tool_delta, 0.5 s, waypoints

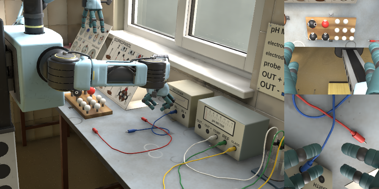R 103 598 1383, 4 99 10, -96 1 28, 25, tips 19 -20 109, 19 21 109, -19 20 109, -19 -20 109. L -206 287 1557, 0 100 0, 52 0 -86, 112, tips 19 66 131, 19 -66 131, -19 -66 131, -19 66 131. Base. Camera 663, 2 36 93, 100 -5 0

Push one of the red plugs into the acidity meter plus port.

R518531518494510409500t500500500i500500500m500500500r500500500 L500500500500500500500
